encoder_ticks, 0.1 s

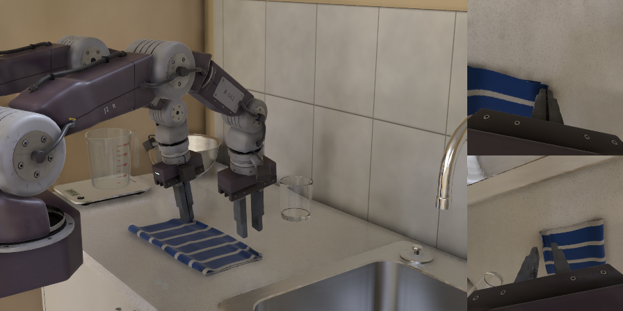R joints -18 69 54 9 45 -77, 593 14 68, 18 17 -97, -98 2 -18, 27. L joints 9 73 57 2 40 -97, 599 270 17, 17 1 -98, 98 6 17, 2. Torso joints 801. Camera -185 -1023 575, 56 79 -26, 81 -58 0
1844,2833,2657,2147,2557,1170,27,2152,2877,2695,2066,2505,950,2,801

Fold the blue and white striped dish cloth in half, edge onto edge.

1844,2833,2656,2146,2558,1170,27,2154,2872,2709,2067,2496,948,0,801
